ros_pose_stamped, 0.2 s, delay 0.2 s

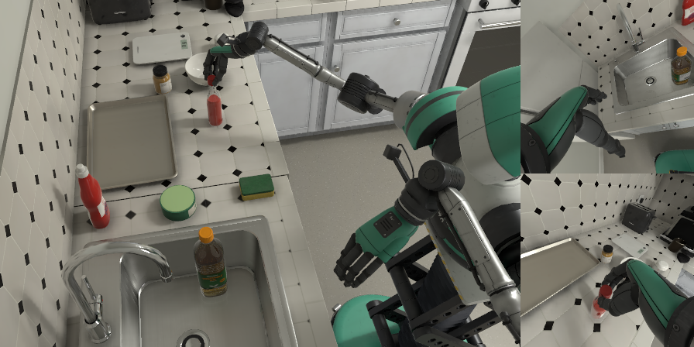R 549 -661 181, 38 19 -90, 45 -89 0, 20, tips 16 29 125, 21 63 126, 4 64 125, -12 57 122, -28 60 110. L 342 120 337, 0 0 -100, -96 -29 1, 96, tips 15 12 123, 21 -106 124, 4 -106 125, -13 -107 122, -28 -104 102. Camera 628 577 1170, -12 -64 -76, -98 19 -1
right_pose: {position: {x: 0.5486, y: -0.6605, z: 0.1807}, orientation: {x: -0.949, y: -0.228, z: -0.213, w: 0.049}}
right_gripper: {position: 0.0204}
right_thumb: {thumb_x: 0.0156, thumb_y: 0.0286, thumb_z: 0.1245}
right_index: {index_x: 0.0214, index_y: 0.0634, index_z: 0.1260}
right_middle: {middle_x: 0.0037, middle_y: 0.0644, middle_z: 0.1250}
right_ring: {ring_x: -0.0124, ring_y: 0.0574, ring_z: 0.1218}
right_little: {little_x: -0.0278, little_y: 0.0598, little_z: 0.1095}
left_pose: {position: {x: 0.3419, y: 0.1203, z: 0.3369}, orientation: {x: 0.802, y: -0.597, z: 0.000, w: 0.003}}
left_gripper: {position: 0.0960}
left_thumb: {thumb_x: 0.0150, thumb_y: 0.0120, thumb_z: 0.1231}
left_index: {index_x: 0.0211, index_y: -0.1057, index_z: 0.1242}
left_middle: {middle_x: 0.0040, middle_y: -0.1062, middle_z: 0.1253}
left_ring: {ring_x: -0.0126, ring_y: -0.1069, ring_z: 0.1215}
left_little: {little_x: -0.0282, little_y: -0.1044, little_z: 0.1022}

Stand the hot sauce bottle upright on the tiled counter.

right_pose: {position: {x: 0.5487, y: -0.6606, z: 0.1794}, orientation: {x: -0.949, y: -0.228, z: -0.213, w: 0.049}}
right_gripper: {position: 0.0236}
right_thumb: {thumb_x: 0.0154, thumb_y: 0.0264, thumb_z: 0.1246}
right_index: {index_x: 0.0211, index_y: 0.0655, index_z: 0.1259}
right_middle: {middle_x: 0.0037, middle_y: 0.0664, middle_z: 0.1249}
right_ring: {ring_x: -0.0124, ring_y: 0.0594, ring_z: 0.1218}
right_little: {little_x: -0.0278, little_y: 0.0618, little_z: 0.1095}
left_pose: {position: {x: 0.3417, y: 0.1203, z: 0.3370}, orientation: {x: 0.802, y: -0.597, z: 0.000, w: 0.003}}
